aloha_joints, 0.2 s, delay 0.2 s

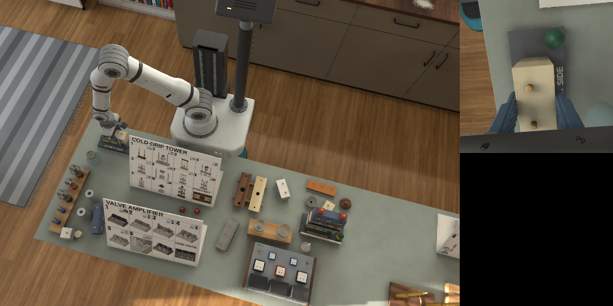R joints 75 39 124 3 21 13, 169 -397 853, 0 6 -100, 100 -1 0, 43. Torso joints 562. Base. Camera 824 285 2474, -39 -7 -92, -24 97 3
[1.312, 0.682, 2.162, 0.045, 0.361, 0.222, 0.39, 0.562, 0.000, 0.000, 0.000]

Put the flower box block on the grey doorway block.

[1.312, 0.685, 2.161, 0.045, 0.359, 0.223, 0.53, 0.562, 0.000, 0.000, 0.000]
